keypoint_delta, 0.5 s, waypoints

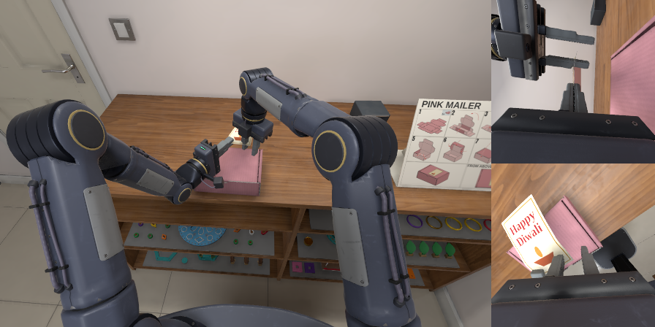R 14 523 535, -6 100 1, 77 5 -64, 28. L -51 510 551, 61 -1 79, 1 100 1, 1. Base. Camera 684, 0 74 67, 100 0 0

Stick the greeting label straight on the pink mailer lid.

R516501510498501477509500521 L487500500495499502496508503 B500500500
